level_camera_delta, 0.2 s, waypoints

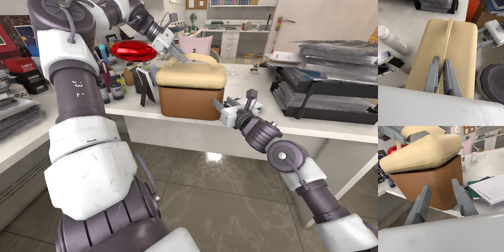R 123 269 539, -34 0 94, 94 0 34, 48. L -8 153 655, 76 65 6, -13 24 -96, 12. Camera 371, 0 58 81, 100 0 0

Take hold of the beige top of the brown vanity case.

R500500500 L501500496500502500497
